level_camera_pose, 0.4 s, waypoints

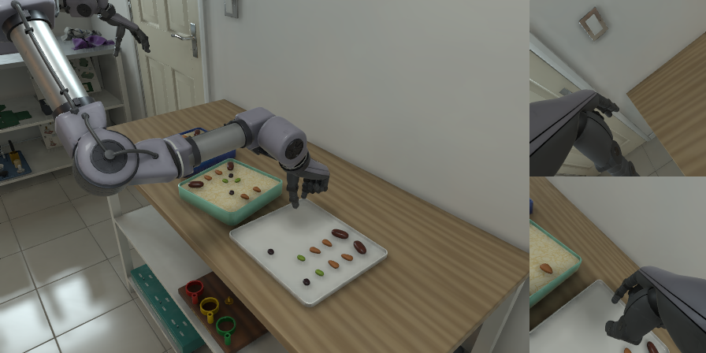R 92 530 791, -1 100 0, 63 0 77, 16, tips 15 24 124, 22 69 125, 5 43 74, -11 40 66, -27 37 60. L -486 363 1507, 0 100 0, -80 0 -60, 96, tips 15 12 123, 26 -105 124, 5 -106 125, -16 -106 122, -40 -102 103. Base. Camera 613, 0 51 86, 100 -1 0
R523632448499600500563500577016t500500500i500500500m500500500r500500500l500500500 L379591627500600500420500440096t500500500i500500500m500500500r500500500l500500500 B500500500

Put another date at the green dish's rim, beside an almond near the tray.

R547638436500600500576500566016m500500499r500500499
